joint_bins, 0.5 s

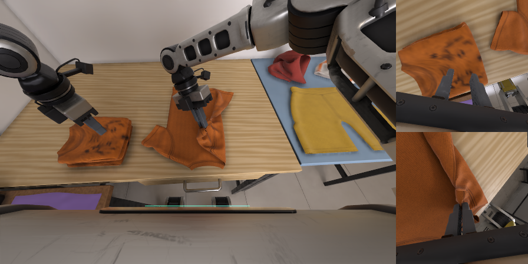R joints 101 -7 -124 71 128 -91 92, 372 -17 864, -40 -36 -84, -35 -79 51, 4. L joints 112 77 -115 131 92 -85 20, 323 294 916, 0 0 -100, -54 -84 0, 32. Torso joints 374. Base. Head 0 58. Camera 109 0 1232, 53 0 -85, 0 -100 0

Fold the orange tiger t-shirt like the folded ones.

110 112 131 117 97 117 162 15 130 128 129 128 130 126 128 74 125 128 128 128 128 128
